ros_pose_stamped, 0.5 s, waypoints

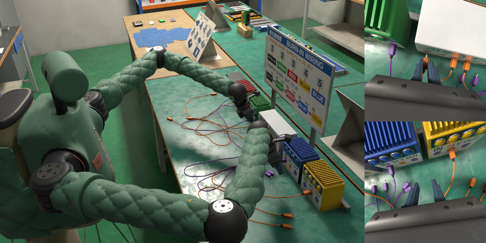R 841 26 101, 42 8 -91, 19 -98 1, 31. L 811 407 75, 41 9 -91, 22 -98 0, 13. Camera 517 -1076 1024, -3 85 -52, 100 -1 -7
right_pose: {position: {x: 0.8407, y: 0.0256, z: 0.1013}, orientation: {x: -0.972, y: -0.095, z: -0.216, w: 0.018}}
right_gripper: {position: 0.0308}
left_pose: {position: {x: 0.8110, y: 0.4065, z: 0.0754}, orientation: {x: -0.971, y: -0.106, z: -0.215, w: 0.025}}
left_gripper: {position: 0.0128}

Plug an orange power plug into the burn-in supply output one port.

right_pose: {position: {x: 0.8405, y: 0.0259, z: 0.1012}, orientation: {x: -0.971, y: -0.097, z: -0.216, w: 0.019}}
left_pose: {position: {x: 0.8115, y: 0.4076, z: 0.0526}, orientation: {x: -0.971, y: -0.106, z: -0.214, w: 0.025}}
left_gripper: {position: 0.0000}
